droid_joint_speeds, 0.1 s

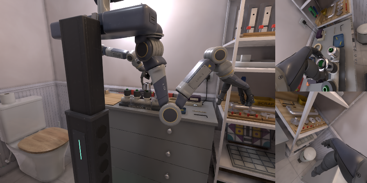R joints 103 29 -30 118 22 -105 1, 209 -566 188, 0 1 -100, 50 -87 -1, 96, tips 15 -12 123, 21 106 124, 4 106 125, -13 107 122, -28 104 102. L joints 25 95 -98 106 68 -51 43, 435 -39 194, 0 0 -100, -66 75 0, 52, tips 15 -12 124, 24 -79 125, 6 -79 125, -10 -43 56, -22 -42 51. Torso joints 681. Base. Camera -524 -485 388, 85 47 -24, 48 -88 -1

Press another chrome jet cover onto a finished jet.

[0.00, 0.00, 0.00, 0.00, 0.00, 0.00, 0.00, 0.00, 0.000, 0.000, 0.000, 0.000, 0.000, 0.000, 0.000, 0.000, 0.000, 0.000, 0.000, 0.000, 0.000, 0.000, 0.000, -0.01, -0.07, -0.05, -0.01, -0.09, 0.03, 0.02, 0.61, 0.000, 0.000, 0.000, 0.000, 0.000, 0.000, 0.000, 0.000, 0.000, 0.000, 0.000, 0.000, 0.000, 0.000, 0.000, -0.001, 0.000, 0.000, 0.00]
